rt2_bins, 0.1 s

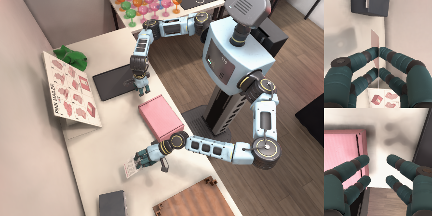R 482 -124 970, 0 0 -100, 12 -99 0, 24, tips 19 -20 131, 19 20 131, -19 20 131, -19 -20 131. L 644 242 1000, 81 -9 -58, 57 -7 82, 0, tips 19 7 130, 19 -4 130, -19 -4 130, -19 7 130. Base. Camera 664 483 1886, -23 -44 -87, -90 43 2

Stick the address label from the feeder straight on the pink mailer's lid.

0 128 128 128 128 128 128 201 128 128 128 128 128 128 128 128 128 128 128 128 113 112 127 128 127 131 255 128 128 128 128 128 128 128 128 128 128 128 128 128 128 128
